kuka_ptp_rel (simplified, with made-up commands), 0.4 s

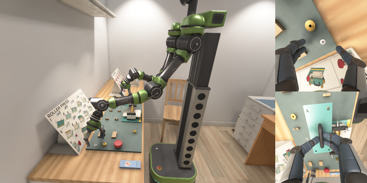R joints -37 14 100 -24 -80 -145, 517 55 1016, 1 0 -100, -100 1 -1, 6, tips 0 -11 144, 12 12 146, -12 12 146. L joints 21 32 53 -26 -52 -138, 657 477 898, 0 0 -100, 61 79 0, 81, tips 0 49 146, 12 -49 147, -12 -49 147. Torso joints 750. Base. Camera 381 1142 1510, 2 -93 -37, -100 -4 3

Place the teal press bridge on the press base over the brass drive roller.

R: PTP_REL {A1 -9.19, A2 2.16, A3 -3.03, A4 -4.28, A5 -3.20, A6 7.40}
R: GRIP(0.0)
R: SET_middle({middle_x 0.0, middle_y -1.0, middle_z -0.5})
L: GRIP(81.3)
